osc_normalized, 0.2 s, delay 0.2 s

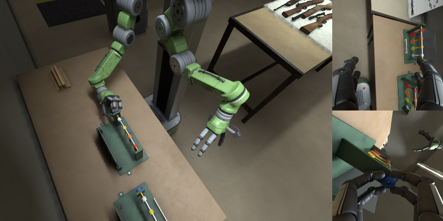R 433 165 126, 8 100 0, -61 5 79, 9, tips 19 -12 131, 18 13 131, -18 12 131, -18 -12 131. L 218 589 260, 43 27 -86, 90 -13 41, 126, tips 18 74 147, 18 -74 147, -18 -74 147, -18 74 147. Base. Camera 574 616 948, -39 -33 -86, -78 61 12

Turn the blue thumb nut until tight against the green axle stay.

[-0.002, -0.001, 0.001, 0.000, 0.000, 0.000, 1.00, 0.000, 0.013, 0.000, 0.000, -0.020, -0.002, 0.000, 0.032, 0.001, 0.000, 0.019, 0.000, -0.002, 0.000, 0.001, 0.000, 0.000, 0.000, -1.00, 0.000, 0.000, 0.000, 0.000, 0.000, 0.000, 0.000, 0.000, 0.000, 0.000, 0.000, 0.000, 0.000, 0.000, 0.000]
